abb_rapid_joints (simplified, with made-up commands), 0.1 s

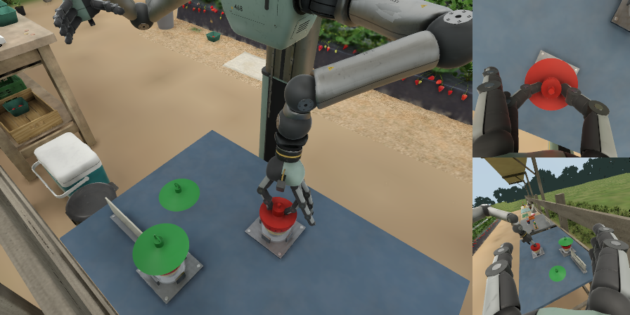R joints 36 46 1 107 -68 27 162, 559 -173 462, 29 95 -7, 94 -30 -14, 126, tips 0 -75 145, 23 74 147, 0 74 147, -23 74 147. L joints 104 70 -122 119 -65 -23 -113, 482 399 113, 29 14 -95, 38 -92 -2, 25, tips 0 22 144, 23 -88 141, 0 -21 145, -23 -78 145. Torso joints 819. Camera 871 627 748, -50 -49 -72, -68 73 -2
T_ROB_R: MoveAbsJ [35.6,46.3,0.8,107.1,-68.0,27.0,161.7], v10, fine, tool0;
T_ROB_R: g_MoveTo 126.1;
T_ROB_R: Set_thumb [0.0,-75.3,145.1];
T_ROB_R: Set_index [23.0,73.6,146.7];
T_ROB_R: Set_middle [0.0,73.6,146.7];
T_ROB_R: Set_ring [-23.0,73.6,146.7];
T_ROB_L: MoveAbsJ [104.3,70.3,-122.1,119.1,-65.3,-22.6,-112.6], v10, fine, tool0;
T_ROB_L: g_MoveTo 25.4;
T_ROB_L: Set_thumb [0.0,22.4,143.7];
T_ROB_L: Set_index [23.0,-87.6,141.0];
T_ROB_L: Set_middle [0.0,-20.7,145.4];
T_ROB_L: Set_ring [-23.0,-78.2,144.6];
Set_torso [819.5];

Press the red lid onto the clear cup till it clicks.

T_ROB_R: MoveAbsJ [35.6,46.3,0.7,107.1,-68.0,27.0,161.7], v10, fine, tool0;
T_ROB_L: MoveAbsJ [104.3,70.5,-122.2,119.0,-65.5,-22.2,-112.8], v30, fine, tool0;
T_ROB_L: g_MoveTo 10.7;
T_ROB_L: Set_thumb [0.0,16.4,141.7];
T_ROB_L: Set_index [23.0,-89.0,140.4];
T_ROB_L: Set_middle [0.0,-10.7,142.4];
T_ROB_L: Set_ring [-23.0,-78.3,144.5];
